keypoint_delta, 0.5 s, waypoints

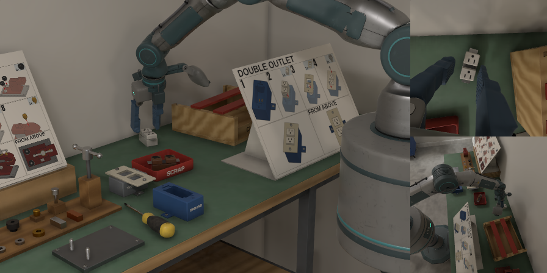R -157 637 1879, -5 95 31, 90 -9 42, 48. Base. Camera 1555, 0 34 94, 100 1 0

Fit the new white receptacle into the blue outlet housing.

R494517505500499500500499500 B500500500
